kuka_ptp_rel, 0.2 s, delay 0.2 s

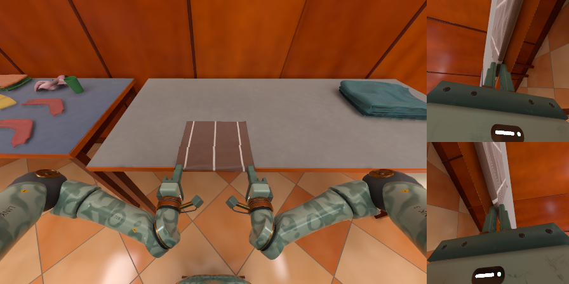R joints 75 33 -121 125 13 -132 70, 484 -135 765, 99 -1 -17, 17 -1 99, 8. L joints 75 32 -120 124 11 -130 68, 488 124 767, 99 -1 -16, -16 0 -99, 10. Torso joints 189. Base. Head 0 48. Camera 215 0 1219, 67 0 -74, 0 -100 0

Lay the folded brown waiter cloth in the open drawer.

R: PTP_REL {A1 -0.08, A2 -0.12, A3 -0.09, A4 -0.36, A5 -0.14, A6 0.20, A7 0.09}
R: GRIP(5.0)
L: PTP_REL {A1 -0.19, A2 -0.10, A3 -0.10, A4 -0.34, A5 -0.21, A6 0.13, A7 0.13}
L: GRIP(0.0)
